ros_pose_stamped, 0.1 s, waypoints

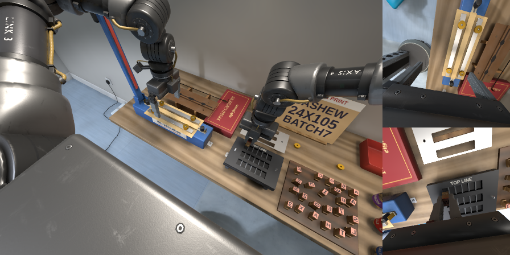R 512 11 104, 0 0 -100, -1 -100 0, 14. L 431 331 209, 0 0 -100, 100 -2 0, 110. Base. Camera 114 38 622, 52 31 -80, 51 -86 0
right_pose: {position: {x: 0.5116, y: 0.0112, z: 0.1045}, orientation: {x: 1.000, y: -0.007, z: 0.001, w: 0.001}}
right_gripper: {position: 0.0140}
left_pose: {position: {x: 0.4311, y: 0.3305, z: 0.2089}, orientation: {x: -0.715, y: -0.699, z: 0.000, w: 0.001}}
left_gripper: {position: 0.1100}
base: {forward: 0.0000, left: 0.0000, turn_left: 0.000}

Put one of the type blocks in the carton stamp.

right_pose: {position: {x: 0.5120, y: 0.0116, z: 0.1023}, orientation: {x: 1.000, y: -0.012, z: 0.002, w: 0.000}}
right_gripper: {position: 0.0003}
left_pose: {position: {x: 0.4306, y: 0.3298, z: 0.2084}, orientation: {x: -0.714, y: -0.700, z: 0.002, w: 0.000}}
base: {forward: 0.0000, left: 0.0000, turn_left: -0.001}
